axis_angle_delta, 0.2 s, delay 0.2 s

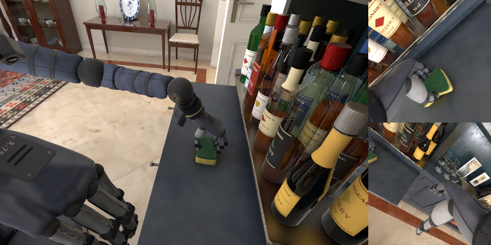R 587 -133 248, 0 0 -100, 100 0 0, 96, tips 15 -12 123, 21 106 124, 4 106 125, -13 107 122, -28 104 102. L 765 224 27, 0 0 -100, -100 7 0, 40, tips 16 -15 125, 21 -72 126, 4 -70 125, -13 -66 122, -27 -66 109. Camera 714 -244 497, -6 78 -62, 99 11 5

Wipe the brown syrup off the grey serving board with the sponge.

right position: 0.0 0.0 0.0
left position: -4.3 -0.2 -0.1; rotation: -0.11 0.99 0.05 0.3; gripper: 2.6; thumb: -0.1 -0.7 0.0; index: 0.0 0.4 -0.1; middle: 0.0 0.2 0.0; ring: 0.1 0.0 0.0; little: 0.0 0.0 0.0
